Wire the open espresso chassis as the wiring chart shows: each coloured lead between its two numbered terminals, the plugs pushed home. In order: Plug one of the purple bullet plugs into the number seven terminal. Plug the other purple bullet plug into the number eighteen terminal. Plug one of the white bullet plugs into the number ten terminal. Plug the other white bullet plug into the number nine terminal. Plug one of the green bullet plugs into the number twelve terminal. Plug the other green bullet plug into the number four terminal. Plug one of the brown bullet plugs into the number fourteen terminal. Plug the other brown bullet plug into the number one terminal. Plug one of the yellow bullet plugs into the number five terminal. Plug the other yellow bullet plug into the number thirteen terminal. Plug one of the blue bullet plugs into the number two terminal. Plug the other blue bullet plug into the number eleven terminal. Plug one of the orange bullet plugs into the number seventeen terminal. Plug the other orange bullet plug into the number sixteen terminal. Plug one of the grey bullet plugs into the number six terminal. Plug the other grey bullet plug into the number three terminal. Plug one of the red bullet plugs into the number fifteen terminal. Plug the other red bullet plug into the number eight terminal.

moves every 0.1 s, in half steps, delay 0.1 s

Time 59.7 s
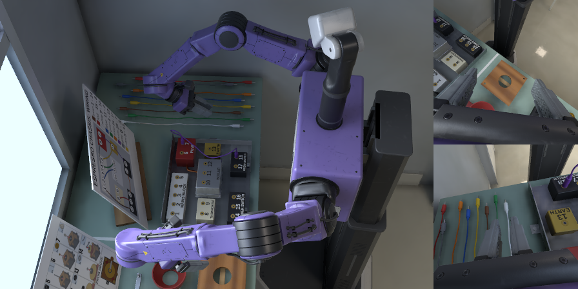C556 R484885538578562495493500400019e503794541 L477847396565571529541500409094e513766366

hold
hold
R524512497498500499500
R551526497498500496500
R585550494499500492500
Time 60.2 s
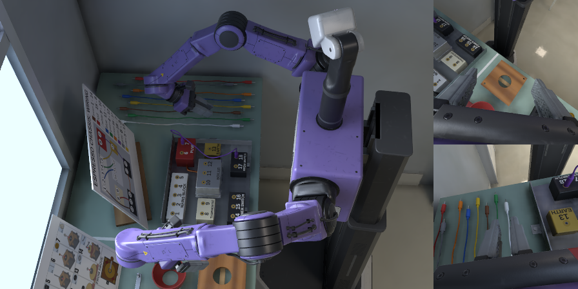C556 R484886539578563495493500400019e503794541 L477847396565570529541500409094e513766367

R607568494498500486500e500514514
R605578493500500483500
R588578493499500484500
R558564494501500488500
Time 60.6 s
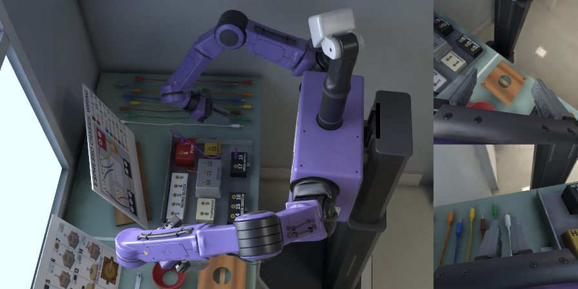C556 R500896538582557494493500400019e504795544 L477847396565571529541500409094e513766367

R532550496
R514530500500500497500
R506516499498500499481
hold
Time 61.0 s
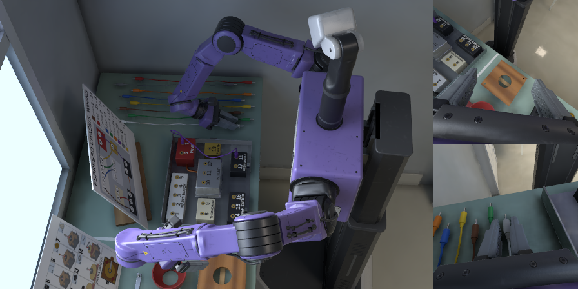C556 R506904537584553494493500400019e502802544 L477847396565571529541500409094e513766367

hold
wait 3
R503490500
R503472500
R507438497
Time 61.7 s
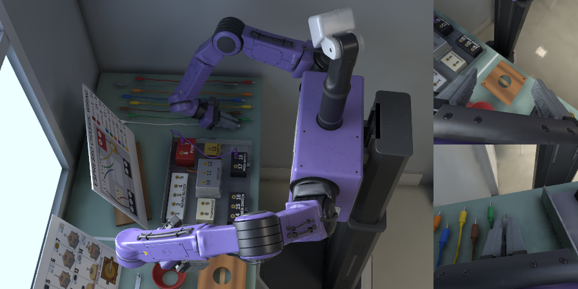C556 R506904537585553494493500400010e502802544 L477847396565571529541500409094e513766367

R509404491500498500500
R509376477500488500500
R505358462500474500500
R496356443500460507500
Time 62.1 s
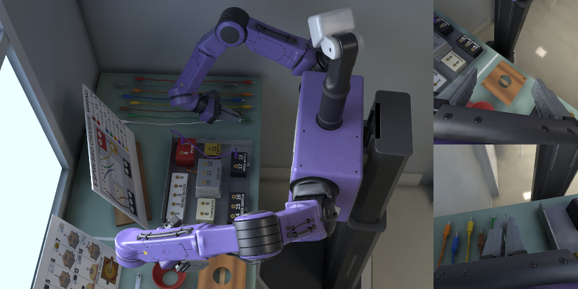C556 R507892536584554495495499400010e505791544 L477847396565570529541500409094e513766367

R488362430500450517500
R482380421496444529500
R480400417494442537500
R478422416487442542500
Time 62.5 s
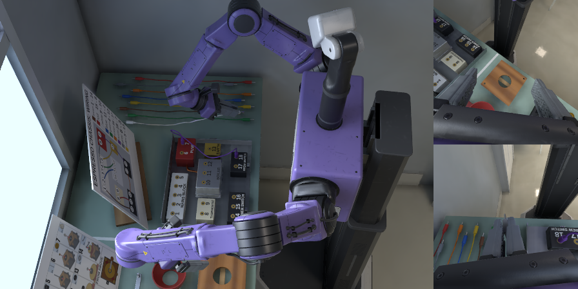C556 R506873528580559511514499401010e514773535 L477847396565570529541500409094e513766367

R475440417483442545500
R473454420478444545500
R474464423473444545500
R474474426469446544500
